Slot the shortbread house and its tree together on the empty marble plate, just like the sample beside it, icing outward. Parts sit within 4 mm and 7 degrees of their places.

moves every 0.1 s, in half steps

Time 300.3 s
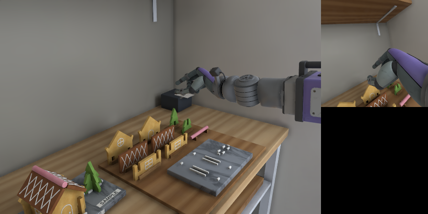C522 R517568454415546527507459591012t516525621i515569623m507536586r492531578l482532570e575555396

R537550597499480476500
R529554601499478476500
R523556601497476475500r499500500
R521554597495474475500
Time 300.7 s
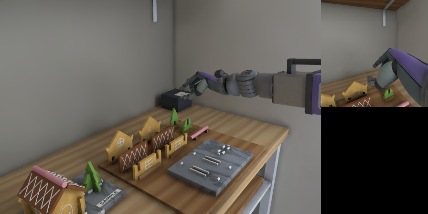C522 R522580474421560512485461591015t515524622i515571623m506537587r491532578l482532571e581559420

R519552590493472474500
R515550582493470474500
R513546570492468475500
R512544561491468477500
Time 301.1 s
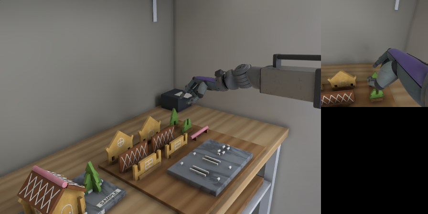C522 R525591490433574492458472586015t515524622i515571623m506537587r491531578l481532571e584560447

R509540552489470478500
R507538542489470478500
R505536532488470477500
R501536527488470477500
